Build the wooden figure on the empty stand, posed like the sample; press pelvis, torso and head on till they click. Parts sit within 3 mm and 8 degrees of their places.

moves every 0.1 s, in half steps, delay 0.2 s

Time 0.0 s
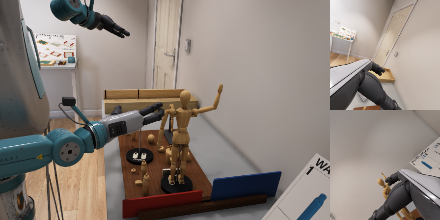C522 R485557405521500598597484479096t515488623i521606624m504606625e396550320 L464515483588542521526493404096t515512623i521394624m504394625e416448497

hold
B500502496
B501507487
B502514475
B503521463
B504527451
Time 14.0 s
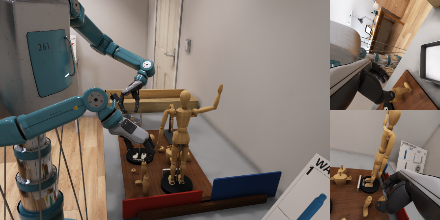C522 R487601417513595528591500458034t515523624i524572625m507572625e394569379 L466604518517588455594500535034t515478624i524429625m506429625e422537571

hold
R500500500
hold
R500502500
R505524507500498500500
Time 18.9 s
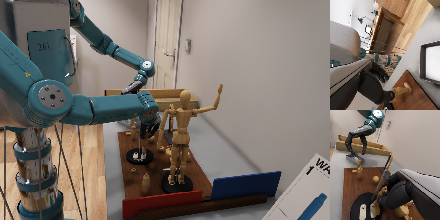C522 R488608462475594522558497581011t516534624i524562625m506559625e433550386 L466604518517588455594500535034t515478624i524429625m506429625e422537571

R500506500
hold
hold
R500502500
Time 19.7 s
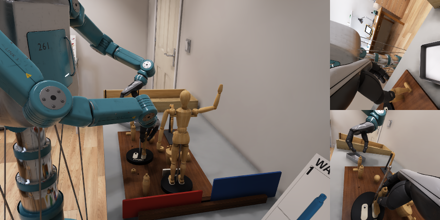C522 R487610462476595522559496581011t515534624i523562625m506559625e432551386 L466604518517587455594500535034t515478624i524429625m506429625e422537571

R499512498502504499500
R499512498500504500500
R500512500499504498500
R498508501
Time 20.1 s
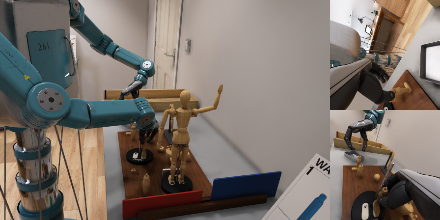C522 R487613462478595523561495579011t514534624i523562625m506559625e431552386 L466604518517587455594500535034t515478624i524429625m506429625e422537571

Rt502511497i499493498
hold
hold
Rt500506498i499496499m500498499
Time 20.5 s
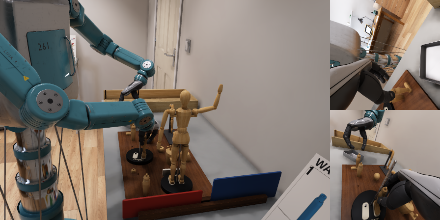C522 R487613462478595523562495578011t515534624i524562625m506559625e431553386 L466604518517588455594500535034t515478624i524429625m506429625e422537571

Rt499500500i499500500m500500501
Rt500499500i500501500m500501500
Rt500499500i500502500m500502500
R500502500t500498500i500502500m500503500
Rt500497500i500503500m500503500
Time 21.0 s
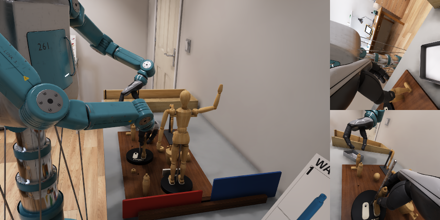C522 R487614462478595523562495578015t514532625i523564626m506561625e431553386 L466604518517587455594500535034t515478624i524429625m506429625e422537571

Rt500493500i500506500m500507500
Ri500504500
Rt501496500i500501500
hold
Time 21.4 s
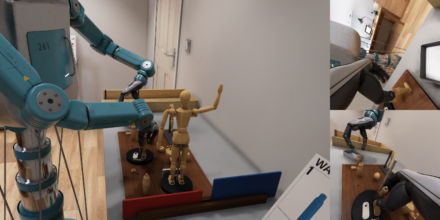C522 R487614462478595523562495578027t514526625i523569626m506567625e431553387 L466604518517587455594500535034t515478624i524429625m506429625e422537571

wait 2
R504492499 L502514495
R507476495 L507536485
R507464491500504500500 L508548476
R508458486499510498500 L508548476
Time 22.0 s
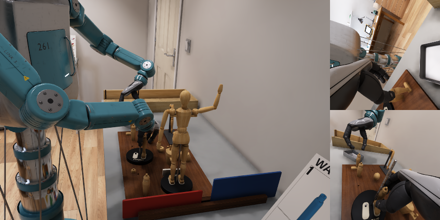C522 R487612462478595523562495578028t515525625i523568626m506568625e431552386 L466606518517587455594500535034t515478624i524429625m506429625e423539569

R504458481500516494500t500496500i500505500m500505500 L507538480t500494500i500504500m500505500
R495460476501524487500t500495500i500506500m500506500 L507526485
R487464473501528487500 L503516490t500495500i500505500m500505500
R486464469502530493500 Lt500495500i500505500m500505500
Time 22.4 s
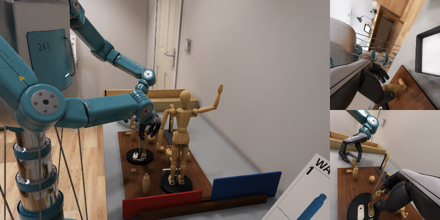C522 R489603459484596525569493572032t515523625i523571626m506571625e428553377 L468615513517587454594500535029t515475625i524431625m506431625e425545563

R487466466500530504500 L500502500t500496500i500505500m500505500
R489468466498528518500 Lt500496500i500505500m500505500
R486464456497522520500 Lt500495500i500505500m500505500
R480456441497516514500 Lt500495500i500505500m500505500
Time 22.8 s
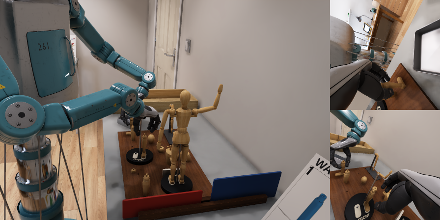C522 R486596452491596527583492555038t515520625i523574626m506574625e422556371 L468617512517587455594500535017t515469625i524437625m506437625e425546563

R475456424498510507500 Lt500499500i500501500m500501500
R473462412 Lt500494498i500502499m500502498
R477480406e465472419 Lt501489496i499503498m500504497
R484500401 Lt501486495i499505498m500506497
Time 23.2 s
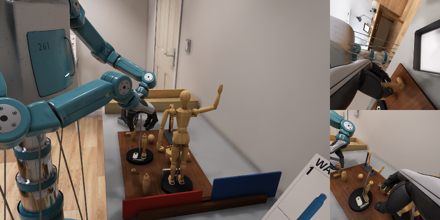C522 R480586435486595528589500546039t515520625i523574626m506574625e417553358 L468617512517587455594500535013t515468625i524440626m506440626e425546563

R495520401 Lt501488496
R508536407
R528550421
R551558436
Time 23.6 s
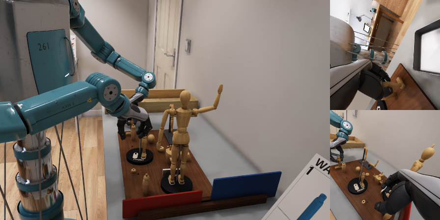C522 R479588417486595528589500546039t515520625i523574626m506574625e408547345 L468617512517587455594500535011t516466624i524439625m506440625e425546563

R562556455
R561552475
R548544490
R526540501
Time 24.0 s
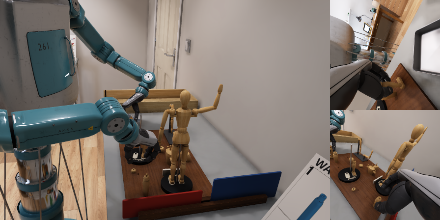C522 R491601404485595528589500546039t515520625i523574626m506574625e413547348 L468617512517588455594500535011t516466624i524439625m506440625e425546563

R510528503
hold
hold
R501500502
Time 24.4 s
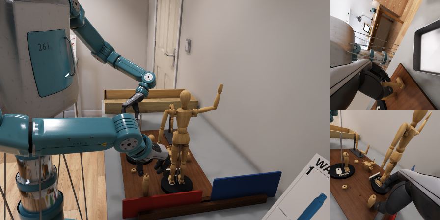C522 R494607405485595528589500546039t515520625i523574626m506574625e415549351 L468617512517588455594500535011t516466624i524439625m506440625e425546563

hold
L500494500
L500482500
L499466498500496500500
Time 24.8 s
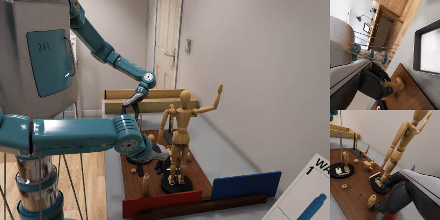C522 R494607405486595527589500546039t515520625i523574626m506574625e416549352 L468616512517587455594500535011t516466624i524439625m506440625e425545563

L499452496500490500500
L496442489500482500500
L493432477499474503500
L492432467499468503500
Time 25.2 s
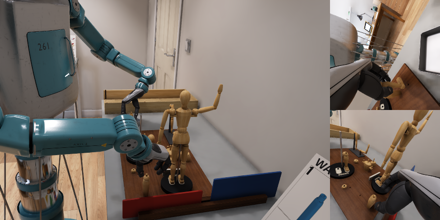C522 R494607405486595528589500546039t515520625i523574626m506574625e416549352 L468607511521588457591499542011t516466624i524439625m506440625e423541568

L493438458499464503500
L499450451499464503500
L504462447499464503500
L507472444499462503500
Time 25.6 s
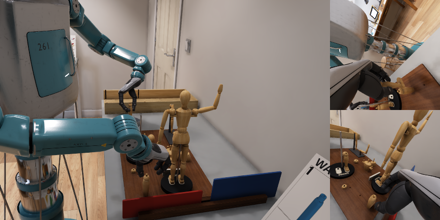C522 R494607405486595528589500546039t515520625i523574626m506574625e416549352 L467594503530588463577501564011t516466624i524439625m506440625e418536573

L507482440501462502500
L507492440501462502500
L509502439499462503500
L508514441499464503500
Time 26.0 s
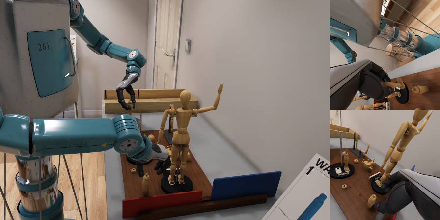C522 R494607405486595527589500546039t515520625i523574626m506574625e416549352 L469590490538589473556501583011t516466624i524439625m506440625e418539571

L507522444500464500500
L505530447500462500500
L504536447498462501500
L504544449498462501500
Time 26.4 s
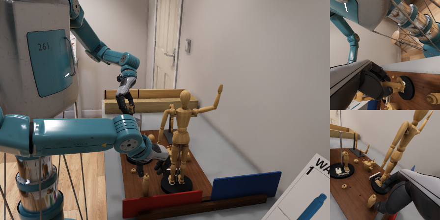C522 R494607405486595527589500546039t515520625i523574626m506574625e416549352 L471593480542589483535502594011t516466624i524439625m506440625e416549563

L505550451500464500500
L508552454500466500500
L510552458500470500500e460546423
L516540468500476500500
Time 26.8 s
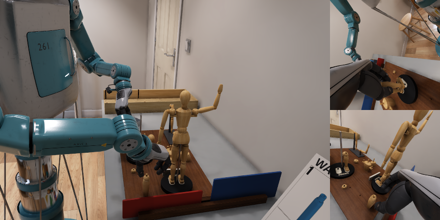C522 R494607405486595527589500546039t515520625i523574626m506574625e416549352 L472603469544589494508503600011t516466624i524439625m506440625e409561548

L523524483500484500500
L525510493502490499500
L518504497
L511502500500500500500
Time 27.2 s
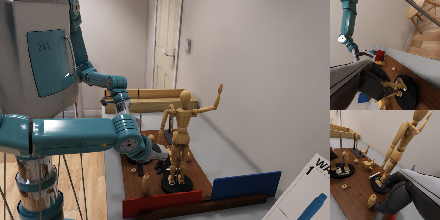C522 R494607405486595527589500546039t515520625i523574626m506574625e416549352 L477610464545589502491503600011t516466624i524439625m506440625e406566538

hold
Lt500490497i499506498
hold
hold
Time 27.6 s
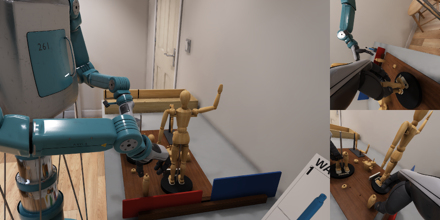C522 R494607405486595527589500546039t515520625i523574626m506574625e416549352 L478610464545589502491503600011t516466624i524439625m506440625e407566538

L497500499
L497500497
L499502496500498500500
L499506498
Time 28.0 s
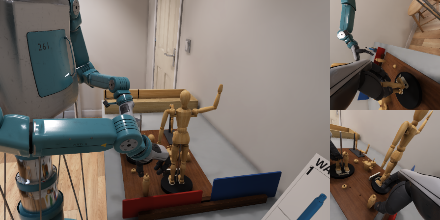C522 R494607405486595528589500546039t515520625i523574626m506574625e416549352 L478610463545589502491503600011t516466624i524440625m506440625e407566538

L500510500500496500500
L499512503
L499512503497496499500
L500512500497496499500
